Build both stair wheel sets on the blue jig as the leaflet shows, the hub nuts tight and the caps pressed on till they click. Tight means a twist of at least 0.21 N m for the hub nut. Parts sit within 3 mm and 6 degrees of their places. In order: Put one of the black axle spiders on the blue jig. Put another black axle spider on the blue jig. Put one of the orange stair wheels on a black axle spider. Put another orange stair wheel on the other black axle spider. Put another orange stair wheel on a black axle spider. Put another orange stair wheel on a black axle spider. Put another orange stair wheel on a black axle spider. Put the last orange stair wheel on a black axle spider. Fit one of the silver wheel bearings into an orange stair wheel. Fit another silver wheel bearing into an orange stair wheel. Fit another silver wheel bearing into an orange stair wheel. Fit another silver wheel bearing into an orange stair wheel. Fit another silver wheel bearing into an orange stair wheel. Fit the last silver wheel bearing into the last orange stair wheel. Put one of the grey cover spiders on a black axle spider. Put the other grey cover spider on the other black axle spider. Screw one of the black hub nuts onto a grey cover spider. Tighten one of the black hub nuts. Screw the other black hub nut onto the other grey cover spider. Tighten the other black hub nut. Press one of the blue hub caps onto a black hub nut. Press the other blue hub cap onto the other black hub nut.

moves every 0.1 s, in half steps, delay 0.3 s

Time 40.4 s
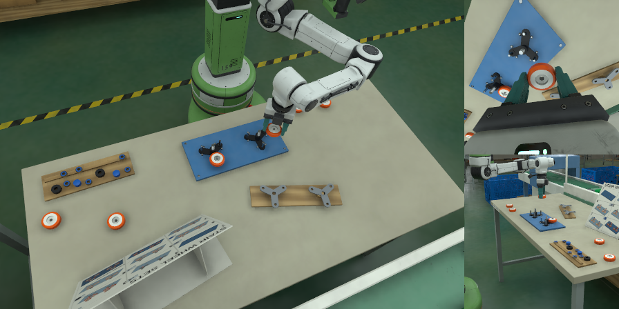C558 R551728416500600500597500475054e623680454

R500506500
hold
hold
hold
R500500500
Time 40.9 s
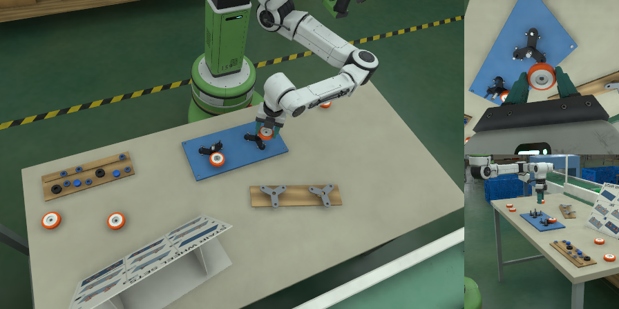C558 R549734417500600500597500475054e622682454

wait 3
R502510500
R501524502
R501540502
R500546500
R500542500
R500534500
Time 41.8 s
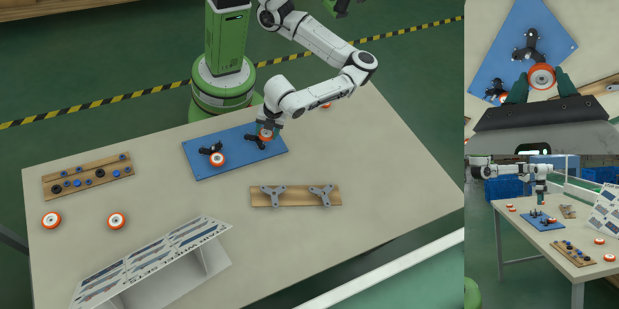C558 R549738417500600500597500475054e623685454

R500526500
R500520502e498504500
R500524502
R500530500
R500528500
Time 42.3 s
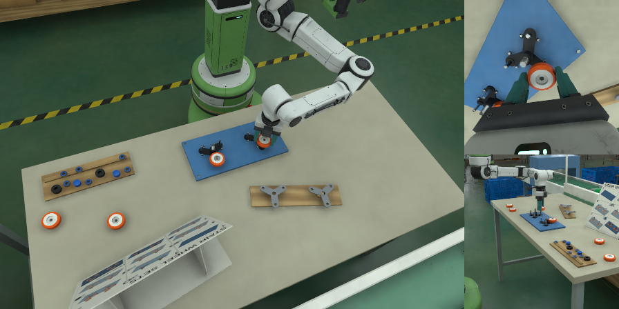C558 R549747417500600500597500475054e623690455

R500522500
R500512500
R500504500
hold
hold
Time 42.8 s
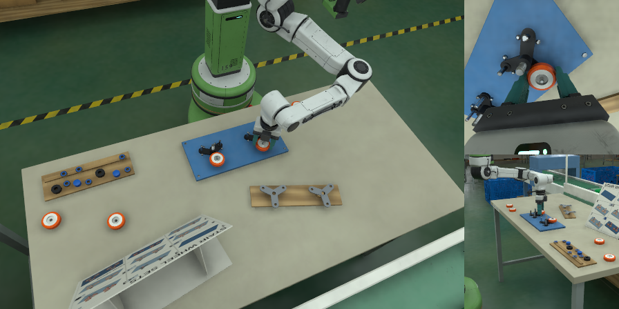C558 R549753417500600500597500475054e622694455

R500500500500500500514
R500500500500500500507
hold
hold
hold
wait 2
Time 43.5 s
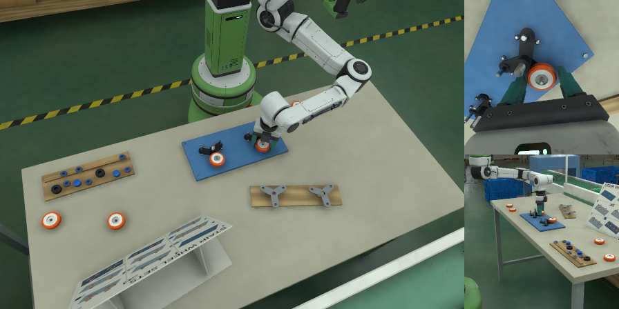C558 R549754417500600500597500475062e622694456

hold
R500488502
R500468502
R503442503500500500509
R514422512e515452508
R534422529
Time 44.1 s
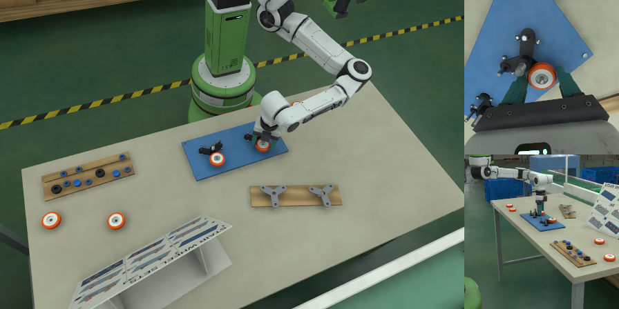C558 R549751417500600500597500475061e623692455

R560444550
R576470566
R583484574
R585492574e557528611
R587498575e549536619
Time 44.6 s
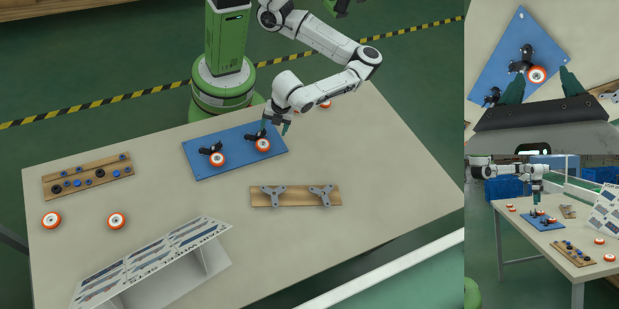C558 R561735427500600500597500475070e632684467

R587500575e543524628
R587500575e536508637
R585500574
R585500574
R585500574
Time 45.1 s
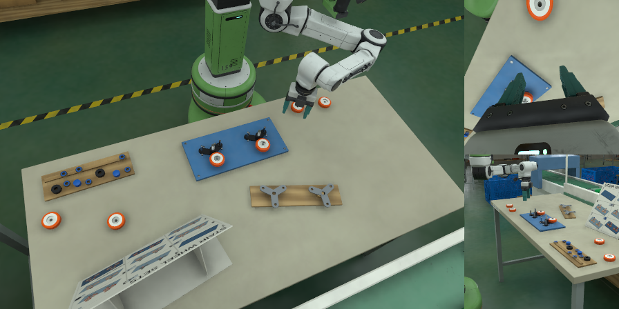C558 R585734449500600500597500475070e645689500

R587502575
R587506575e479486645
R585514573e468482636
R576532566
R565552555
